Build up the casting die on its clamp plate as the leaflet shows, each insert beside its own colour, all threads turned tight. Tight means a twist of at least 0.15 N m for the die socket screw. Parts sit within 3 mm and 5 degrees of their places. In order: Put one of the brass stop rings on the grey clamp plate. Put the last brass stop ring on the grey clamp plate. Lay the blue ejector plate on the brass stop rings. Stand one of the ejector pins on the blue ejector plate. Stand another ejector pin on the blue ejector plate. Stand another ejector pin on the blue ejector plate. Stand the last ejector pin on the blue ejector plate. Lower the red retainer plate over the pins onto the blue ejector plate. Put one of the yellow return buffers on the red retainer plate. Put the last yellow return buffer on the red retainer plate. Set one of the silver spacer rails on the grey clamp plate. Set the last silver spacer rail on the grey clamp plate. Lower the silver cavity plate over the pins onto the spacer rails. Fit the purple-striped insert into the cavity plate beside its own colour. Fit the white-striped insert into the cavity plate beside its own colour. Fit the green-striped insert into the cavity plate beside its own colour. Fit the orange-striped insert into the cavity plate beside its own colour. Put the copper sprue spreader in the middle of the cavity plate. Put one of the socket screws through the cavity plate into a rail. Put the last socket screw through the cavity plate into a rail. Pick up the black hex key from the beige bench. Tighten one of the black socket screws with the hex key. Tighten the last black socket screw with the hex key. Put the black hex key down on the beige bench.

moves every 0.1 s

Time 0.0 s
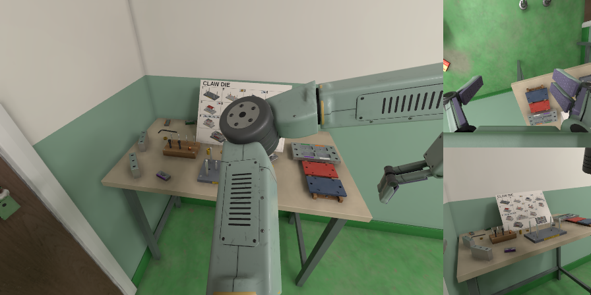C537 R595577304500600500411500545120e513547326 E527537

hold
B503501502
B512503508
B524506516
B537510524
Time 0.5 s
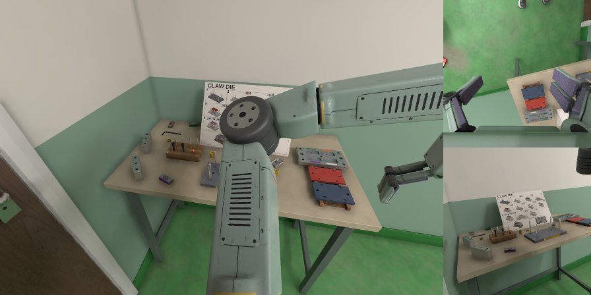C537 R595577304500600500411500545120e514547324 E527537

B546513530
B553515535
B557516538
B560517540
B561518541
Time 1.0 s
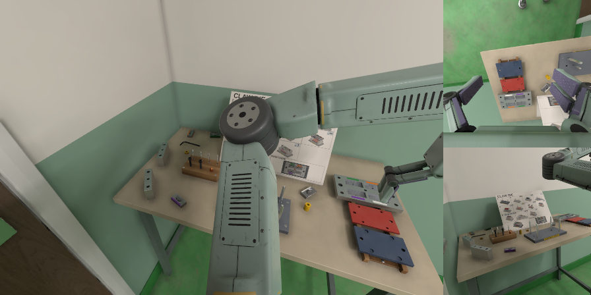C537 R595577304500600500411500545120e514547322 E527537

B558517538
B552515535
B545513530
B536510524
B526507518
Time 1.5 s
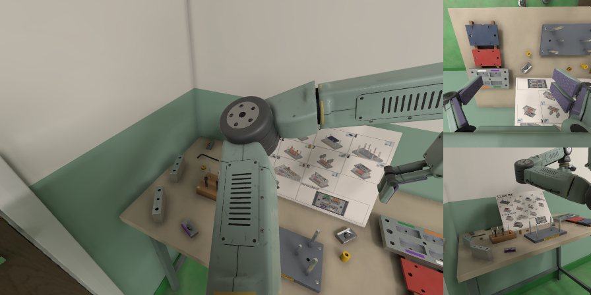C537 R595577304500600500411500545120e514547324 E527537

B514504510
hold
hold
hold
hold
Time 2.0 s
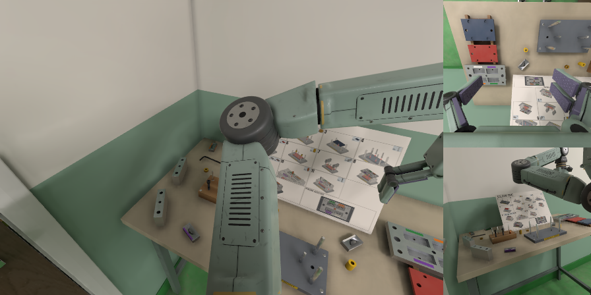C537 R595577304500600500411500545120e513547326 E527537

hold
hold
E499501
E483507
E456520
E426533
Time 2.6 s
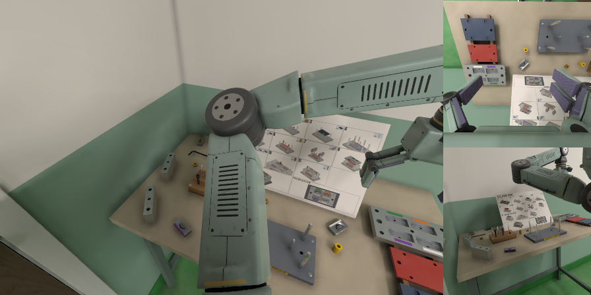C540 R586576315500600500407500536120e502546328 E521540

E410541
E415538
E441527
hold
hold
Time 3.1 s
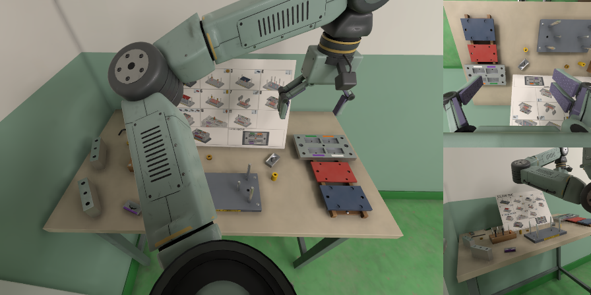C549 R551573341500600500400500501120e468542325 E501549

hold
hold
hold
hold
R489508502500500500460
R477516505500500500460e476503490
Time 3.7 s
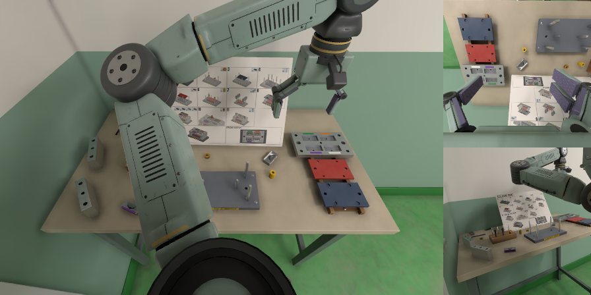C549 R547575342500600500400500501119e465543324 E500549

R465523508500500500460e465502483
R459527509500500500460e461511482
R456530510500500500460e461518482
R456531510500500500460e462509476
R456530510500500500460e466507475
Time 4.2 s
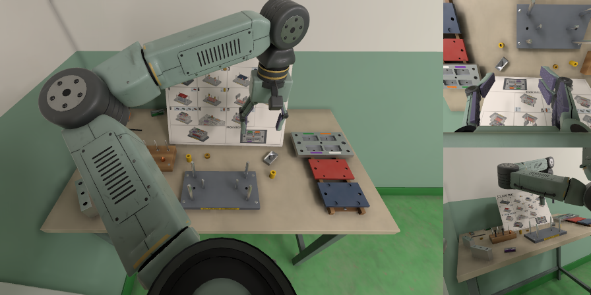C549 R524591347500600500400500501080e445548313 E500549

R456529509500500500460e469516478
R457530510500500500460e471521479
R456531510500500501466
R456531509
R458532509500500500500
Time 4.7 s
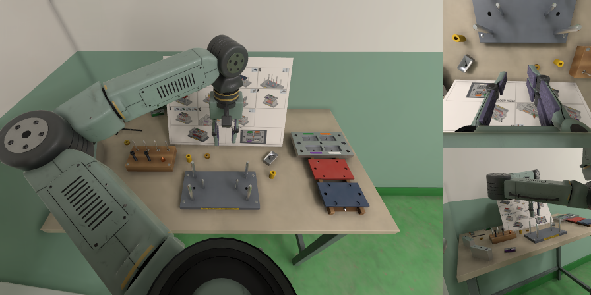C549 R500608353500600500400500501034e429559301 E500549

R461534509
R465534508
R476529506
R487524503
R496513501
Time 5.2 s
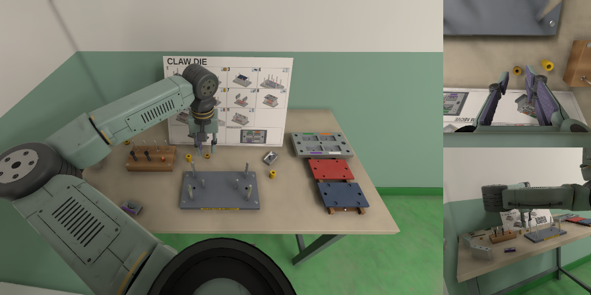C549 R487624356500600500400500501032e422569293 E500549

hold
R500500500
hold
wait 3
R501506499
R501513499
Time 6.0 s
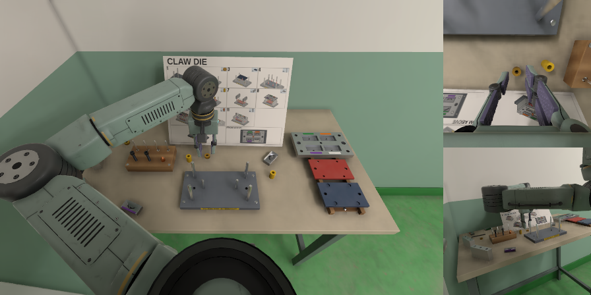C549 R487625356500600500400500501032e422570293 E500549

R501515500
R500512500
R500506500
hold
hold
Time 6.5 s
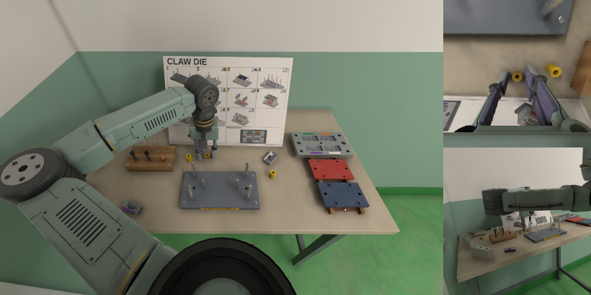C549 R487630356500600500400500501032e422573293 E500549

R500500500500500500481
hold
hold
hold
hold
hold
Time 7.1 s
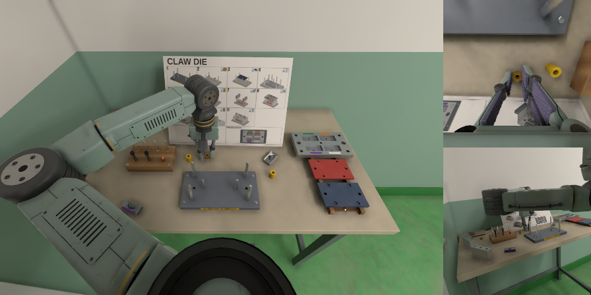C549 R487630356500600500400500501018e422573293 E500549

R500500500500500500493
R500500500500500500504
hold
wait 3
R500488500
R500475500
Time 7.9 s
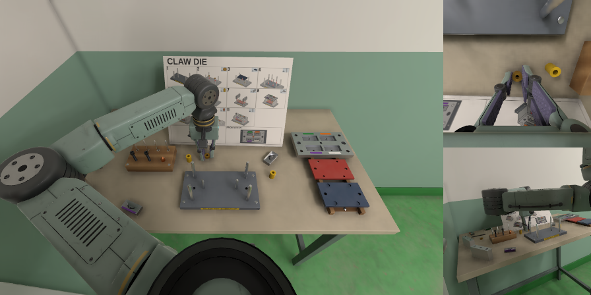C549 R487628356500600500400500501018e422572293 E500549

R500465499
R500461495
R500462482
R499469467
R498477456e488480469
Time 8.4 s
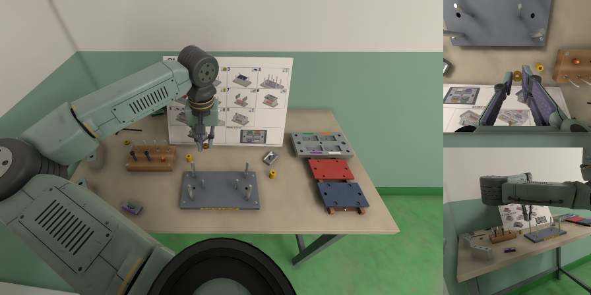C549 R487609348500600501400500501018e420562288 E500549

R499483450e488475462
R499489449e489483462
R499495455
R499506468
R500516481
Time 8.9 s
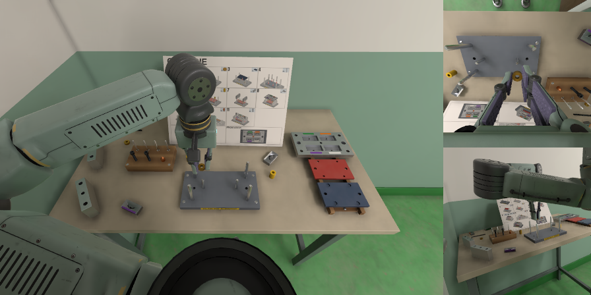C549 R486604324500600501400500501018e414556270 E500549

R500521492
R500521498
R500514500
hold
hold
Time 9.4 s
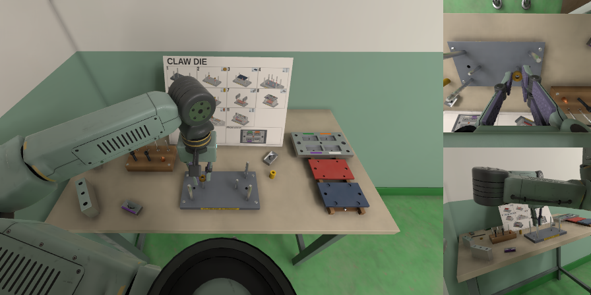C549 R486613322500600500400500501018e413560269 E500549

hold
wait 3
R500504500
R499508500
R499511500
R500514500
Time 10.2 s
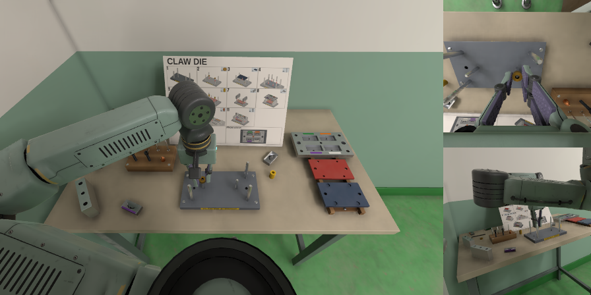C549 R486615322500600500400500501018e413562269 E500549

R500520500
R500524500
R500520500
R500513500
R500506500
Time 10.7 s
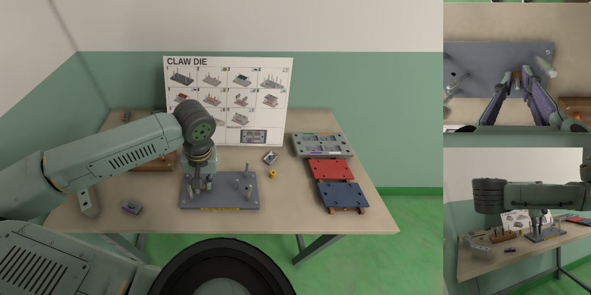C549 R486626322500600500400500501018e412566270 E500549

hold
hold
R500500500500500500510
hold
hold
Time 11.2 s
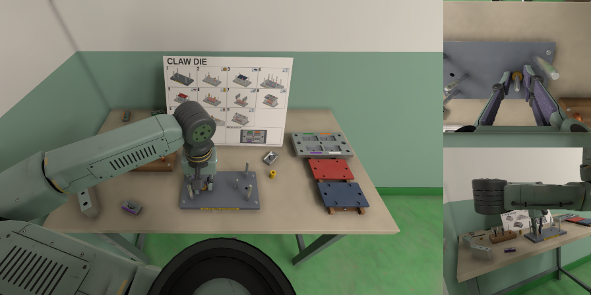C549 R486626322500600500400500501027e412567270 E500549

hold
hold
hold
R500487500500500500504
R500472500
R500459500
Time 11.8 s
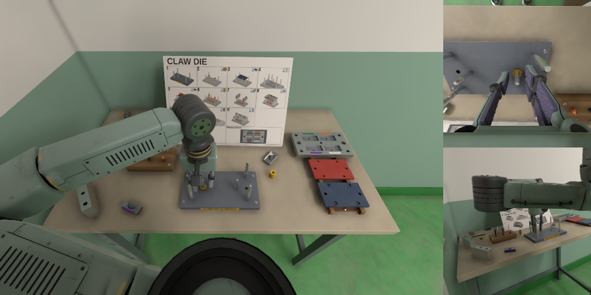C549 R486620322500600500400500501032e413564269 E500549

R499455501
R495460503500499500500
R488470508500497500500
R475481516500493500500
R463491524499490500500
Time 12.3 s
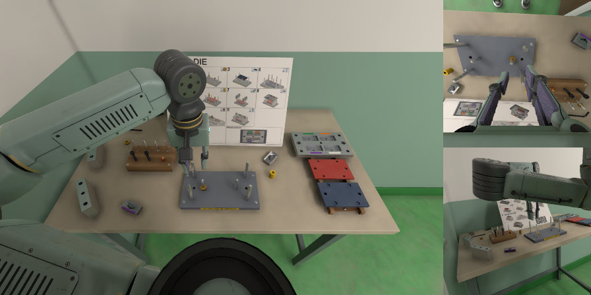C549 R480601326500600501400500495032e413556267 E500549

R456499529499489500500e498500491
R455505530500488500500
R454507530501488501500
R455509529501488501500
R455509529500488501500
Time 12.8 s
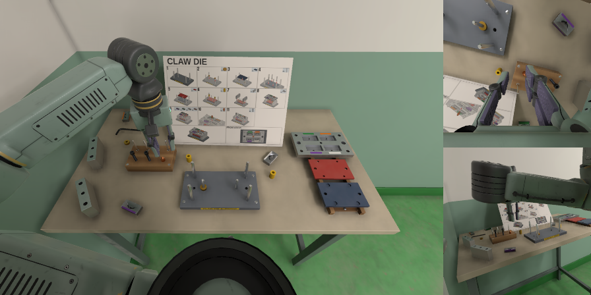C549 R456603342501600500404501474032e412558264 E500549

R455510530500488501500
R455510530501488501500
R456510530501488501500
R454511530501488501500
R456512529501488501500
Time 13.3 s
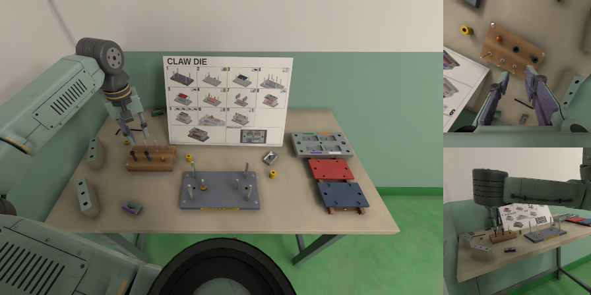C549 R431608358501600500412500452032e413561271 E500549

R456513529501488501500
R458516529500489501500
R465520524500491501500
R475523517501494501500
R487524509501496501500
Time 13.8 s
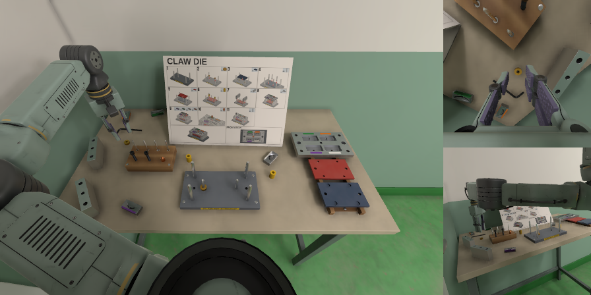C549 R411618371501600499422500437032e417566282 E500549

R496521503
R500513501
hold
hold
R501500500
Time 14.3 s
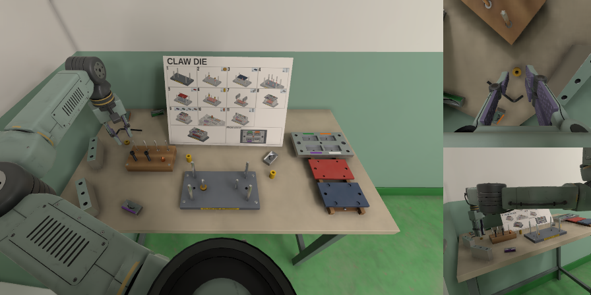C549 R410624372500600500423500436032e416568282 E500549

hold
R500500500
hold
hold
R500507500
R499514501500501501500
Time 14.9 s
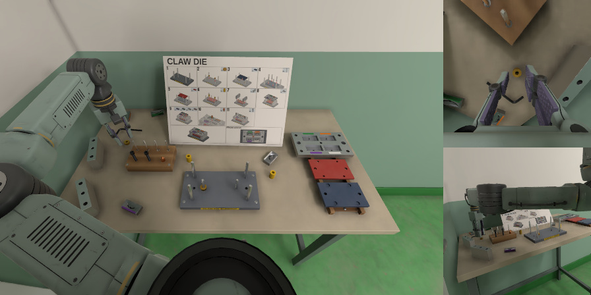C549 R410626372500600500423500436032e416569282 E500549

R499516501
R501512501
R501507500
hold
hold
hold
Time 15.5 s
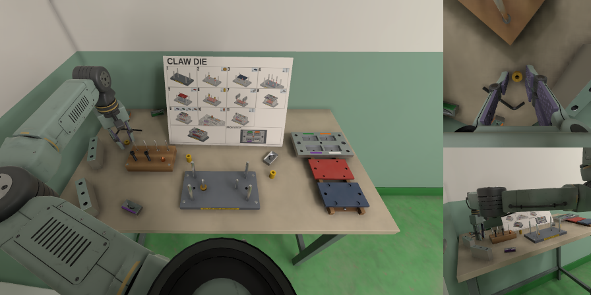C549 R410630373499600500422499437032e416571282 E500549

R500499500500500500481
hold
hold
hold
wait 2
R500500500500500500493
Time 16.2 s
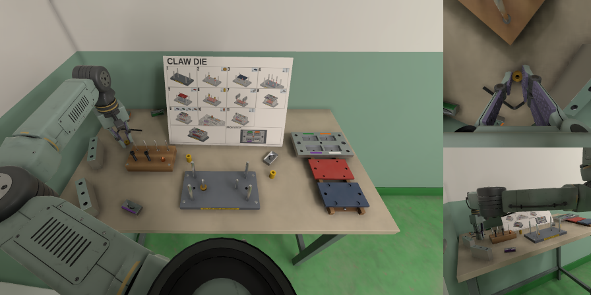C549 R410630373499600500422499437018e416571282 E500549

R500500500500500500504
hold
hold
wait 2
R500488500
R500475500
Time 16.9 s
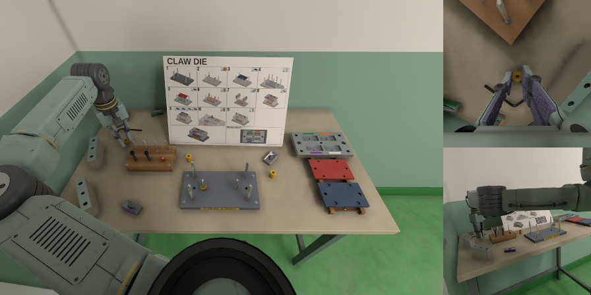C549 R410626372499600500422499437018e416570282 E500549

R501466499
R504464498
R517466492
R531473484500501500500
R541482479500502500500
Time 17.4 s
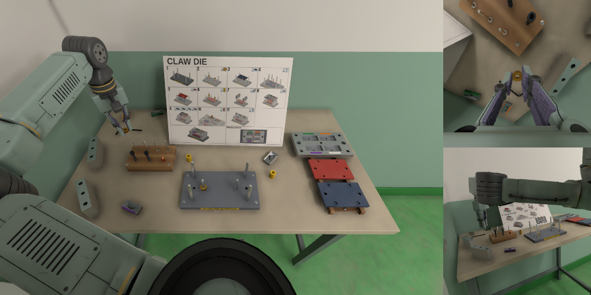C549 R420609368499600501422499438018e416561279 E500549

R546488477499503499500
R549493475499503499500
R550495475
R550497475499502499500
R550497475499503499500
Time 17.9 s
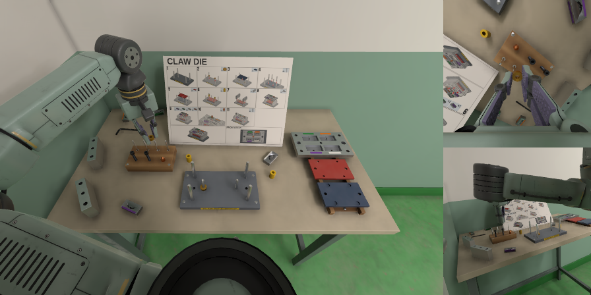C549 R446606354498600500419499441018e414558271 E500549

R550498475499503499500
R550498475500502499500
R550497475500502499500
R550497475499503499500
R550497476499503499500
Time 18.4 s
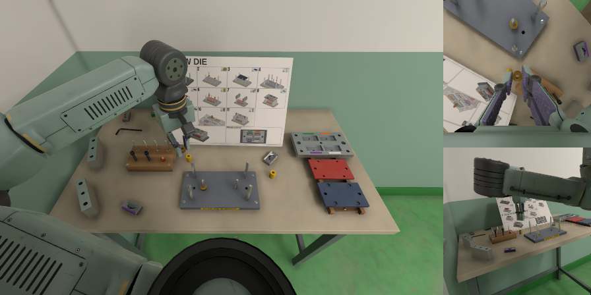C549 R474604340499600500416499446018e415554272 E500549

R551498476499502499500
R550498476500502499500
R549499475500503499500
R550501475499503499500
R548504477499502499500
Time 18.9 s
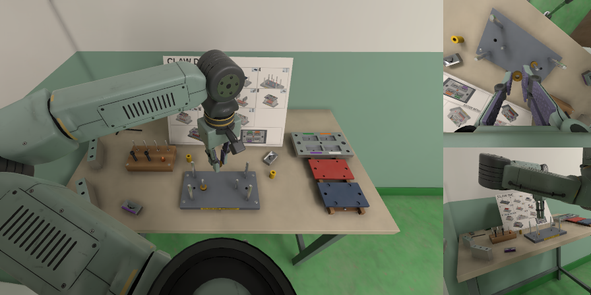C549 R500604327498600500414499449018e421549282 E500549

R541509481500502499500
R529515486
R516519492
R506520497
R501513500
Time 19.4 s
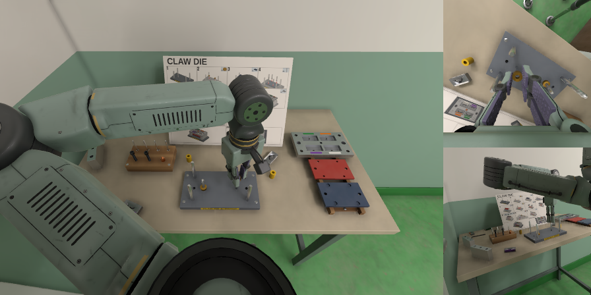C549 R511612321499600500413499451018e426548292 E500549

hold
hold
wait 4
R499501501
R499502502
R500504502
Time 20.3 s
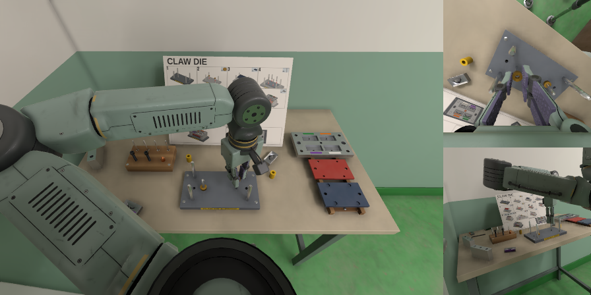C549 R511613322499600500413499451018e426549292 E500549

R500507501
R500511500
R500515499
R500520500500501500500
R500522500
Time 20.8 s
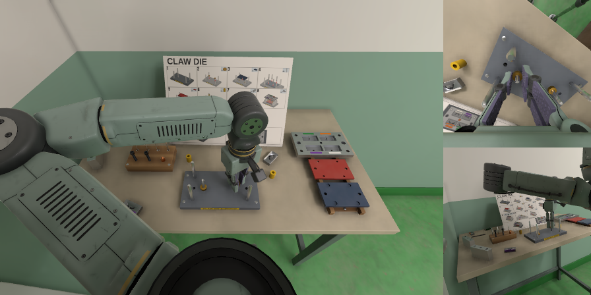C549 R511622322499600500413499451018e426552294 E500549

R500517500499500500500
R500512500
hold
hold
hold
R500500500500500500510
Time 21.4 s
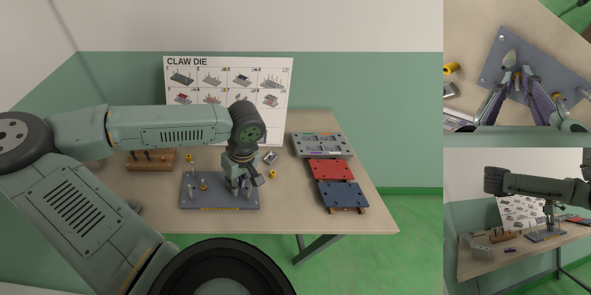C549 R511626322499600500413499451018e426555295 E500549

hold
hold
hold
hold
hold
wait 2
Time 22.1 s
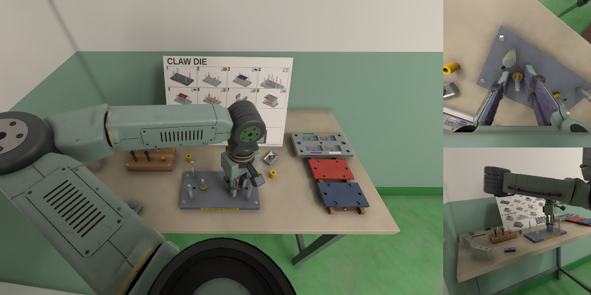C549 R511626322499600500413499451028e426555295 E500549

R499486500500500500540
R500471500500500500540
R500461500500500500540
R503459500500499500540
R514465499500494500537
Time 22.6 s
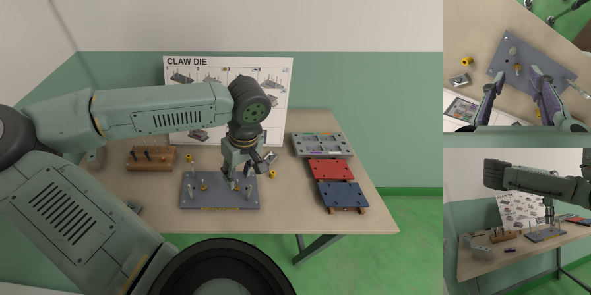C549 R511610322500600500413500451051e426548292 E500549

R528477497500489500500e521485521
R543488497500484500500e531494538
R551496497500480500500e540502547
R555502496500479500500e546506549
R555505495500479499500e549505543
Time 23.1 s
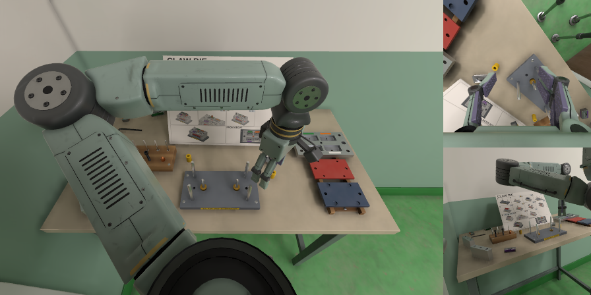C549 R534604320499600500432499426079e445545312 E500549

R555506495500479499500e551499535
R555508496500478499500e554505532
R554508496500478499500e554505527
R555509496500479499500e555497520
R554510496501479499500e555504517
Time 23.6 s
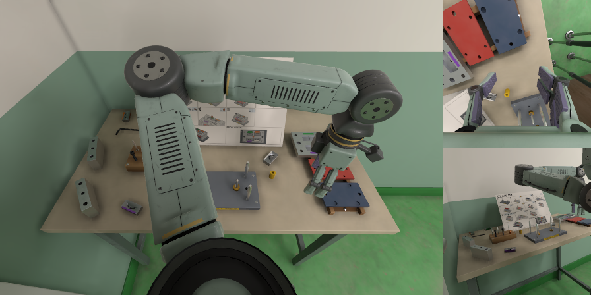C549 R565609317499600499467499405079e475545328 E500549

R553512496501479499500e554514516
R549516496500481499500e550513511
R542520497500484499500e542508506
R525521499501490499500e525508503
R510521500
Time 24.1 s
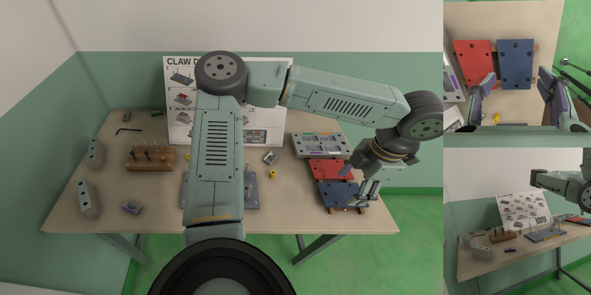C549 R588617315499600500498500400079e500550334 E500549

R501513501
hold
R500500501
hold
hold
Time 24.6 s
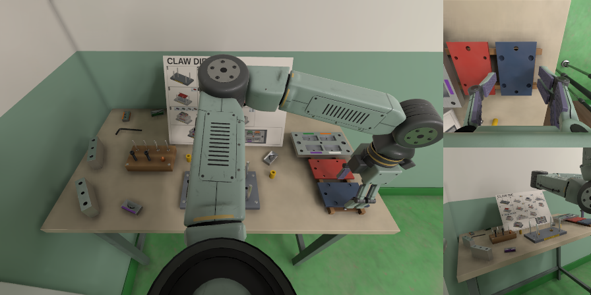C549 R588621315500600500498500400079e500552334 E500549

hold
hold
R500507501500499500500
R500513502
R500515501
R500511500
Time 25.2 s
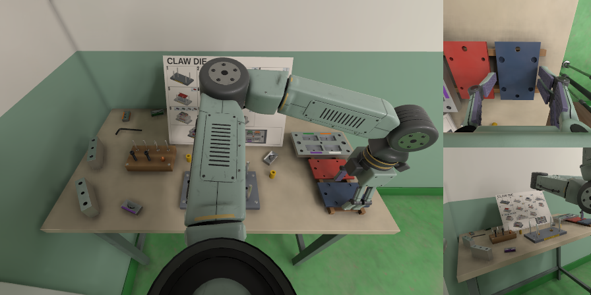C549 R588625316500600500499500400079e500554334 E500549

R500506500
hold
hold
hold
R499500500500500500487
hold
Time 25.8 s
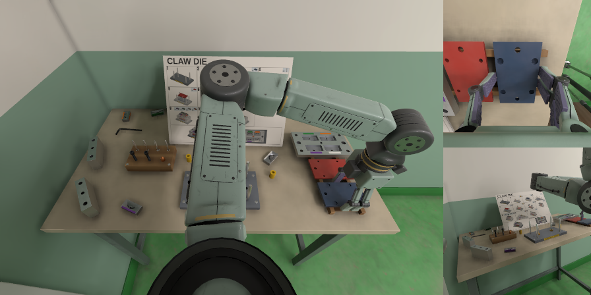C549 R588626316500600500499500400077e500555335 E500549

R500500500
hold
hold
hold
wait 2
R500492500
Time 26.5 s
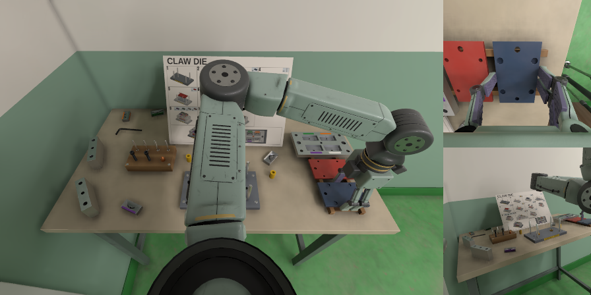C549 R588626316500600500499500400076e500555335 E500549

R500483500
R500472500
R497465500
R484467501
R469471502
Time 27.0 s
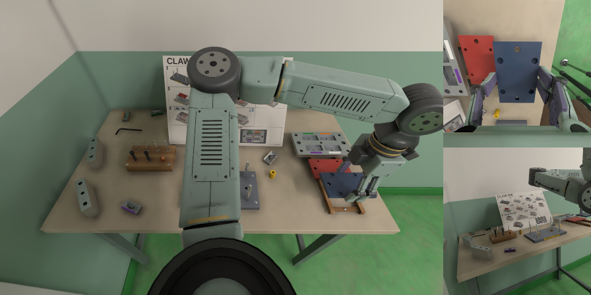C549 R583612316500600500499500400076e496548333 E500549

R457479503
R452485503
R449489503
R448491503
R447493503
